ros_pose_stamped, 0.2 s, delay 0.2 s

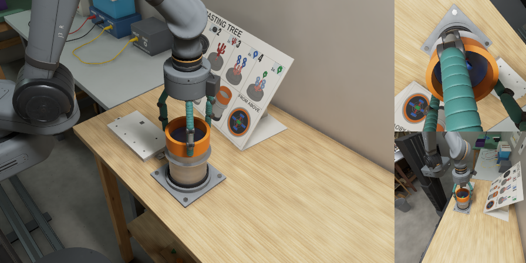R 411 -253 1007, 0 0 -100, -100 9 0, 107. Base. Camera 6 -742 1575, 50 56 -66, 75 -66 1
pose: {position: {x: 0.4105, y: -0.2535, z: 1.0066}, orientation: {x: 0.674, y: -0.739, z: -0.001, w: 0.001}}
gripper: {position: 0.1071}
base: {forward: 0.0000, left: 0.0000, turn_left: 0.000}

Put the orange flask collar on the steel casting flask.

pose: {position: {x: 0.4106, y: -0.2534, z: 0.9948}, orientation: {x: 0.674, y: -0.739, z: -0.001, w: 0.001}}
gripper: {position: 0.0982}
